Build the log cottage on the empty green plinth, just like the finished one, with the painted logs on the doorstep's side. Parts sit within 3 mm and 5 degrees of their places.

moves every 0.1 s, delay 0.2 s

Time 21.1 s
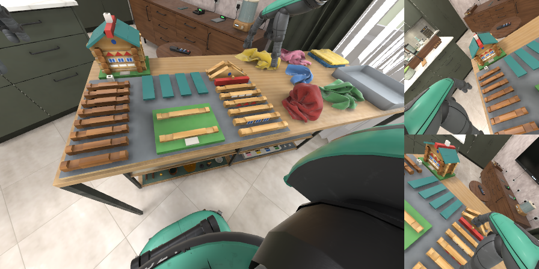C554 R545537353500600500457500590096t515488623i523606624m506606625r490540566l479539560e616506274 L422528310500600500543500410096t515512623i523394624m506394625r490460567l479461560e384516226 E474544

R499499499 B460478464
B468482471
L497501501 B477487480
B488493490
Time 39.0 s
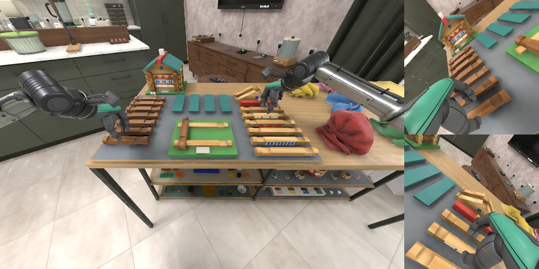C543 R568574373500600500500500600032t515523624i524570625m506571625r490540566l478539560e605541272 L431576334501600499500499400031t515476624i524430626m506430625r490459566l479461559e377543244 E500529

L501517500
L501515500
L500509499
hold
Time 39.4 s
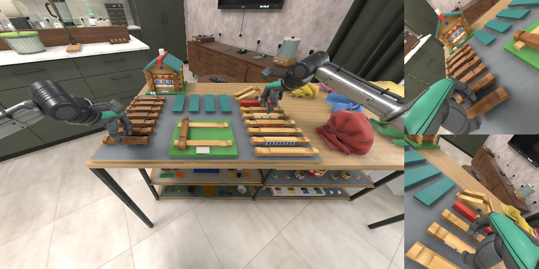C543 R568574373500600500500500600032t515523624i524570625m506571625r490540566l478539560e605541272 L431582334501600499500499400031t515476624i524430626m506430625r490459566l479461559e377544244 E500529

hold
hold
L500501500t500498500i500504499m500502500
L500502500t500496500i500506500m500504500
Lm500504500
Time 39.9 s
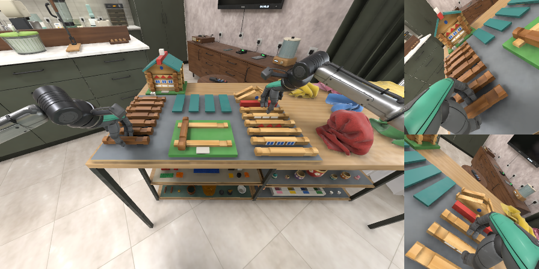C543 R568574373500600500500500600032t515523624i524570625m506571625r490540566l478539560e605541272 L431583334501600500500500400030t515476624i524431625m506431625r490459566l479461559e377544243 E500529

L500501500t500496500i500504500m500504500
Lt500497500i500504500m500504500
L500499500t500501500i500501500m500501500
L500498500t501490497i499507498m500504498r500500499l500500499
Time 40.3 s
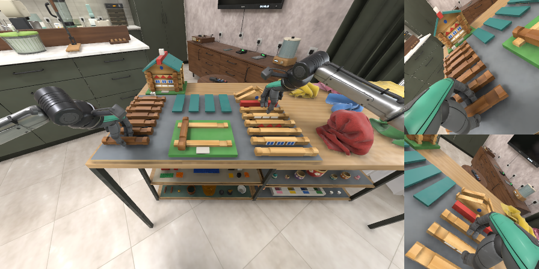C543 R568574373500600500500500600032t515523624i524570625m506571625r490540566l478539560e605541272 L431583334501600499500499400022t515472624i524435626m506435625r490459566l479461559e377545243 E500529

L501496500t502478493i498511496m500509496r500500497l501500497
L504488500500502500500t503473490i498513495m499511495
L509479500500506500500t503475492r500500497l501499497
L519474502500512500500i498513496m499512496r500500497l501500497
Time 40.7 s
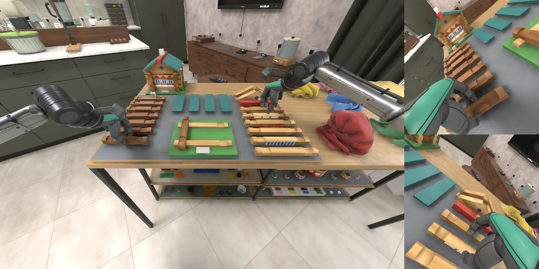C543 R568574373500600500500500600032t515523624i524570625m506571625r490540566l478539560e605541272 L432581334501600499499499400018t515470624i523437625m506436625r490460563l479461557e377544244 E500529

L528475503500517500500t503477492m500511496l500500498e507498517
L536480503500520500500t503478492r500500497l500500498
L539485503500520500500t502481493i499512496m500509496l500500498
L541490503500521500500t502482494i499511496r500499497l500499498
